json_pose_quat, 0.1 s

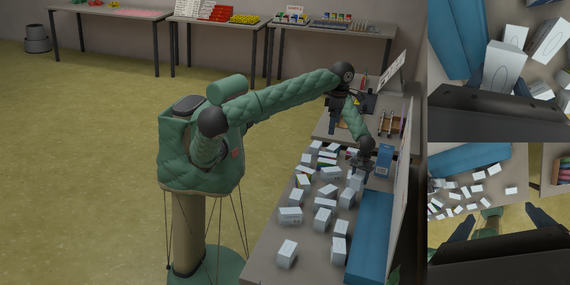R 652 -309 631, 0 0 -100, 0 -100 0, 110. L 766 168 143, 0 1 -100, -96 29 1, 54. Base. Camera 826 -1901 1334, -35 82 -46, 92 39 1
{"right": {"position": [0.652, -0.309, 0.631], "rotation": [0.001, -1.000, 0.000, 0.001], "gripper": 0.110}, "left": {"position": [0.766, 0.168, 0.143], "rotation": [0.001, -0.596, 0.803, 0.004], "gripper": 0.054}, "base": [0.000, 0.000, 0.000]}

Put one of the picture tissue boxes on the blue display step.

{"right": {"position": [0.652, -0.310, 0.630]}, "left": {"position": [0.771, 0.108, 0.142], "rotation": [0.001, -0.661, 0.751, 0.005], "gripper": 0.053}}
